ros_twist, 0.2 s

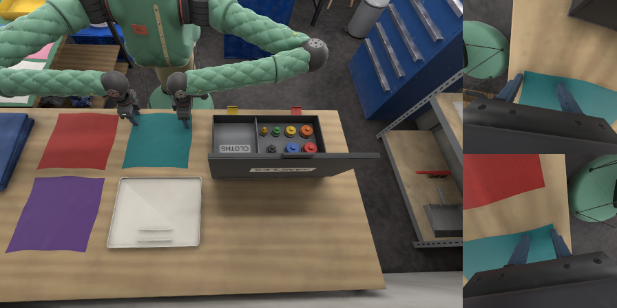R 543 -45 13, 0 0 -100, -100 0 0, 43. L 546 176 13, 0 0 -100, 100 1 0, 69. Base. Camera 1092 320 825, -42 5 -91, 2 100 4

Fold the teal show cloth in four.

right_twist: {linear: {x: 0.000, y: 0.000, z: 0.000}, angular: {x: 0.00, y: 0.00, z: 0.00}}
right_gripper: {position: 0.043}
left_twist: {linear: {x: -0.001, y: 0.003, z: -0.002}, angular: {x: 0.00, y: -0.02, z: 0.00}}
left_gripper: {position: 0.065}
cmd_vel: {linear: {x: 0.000, y: 0.000}, angular: {z: 0.00}}
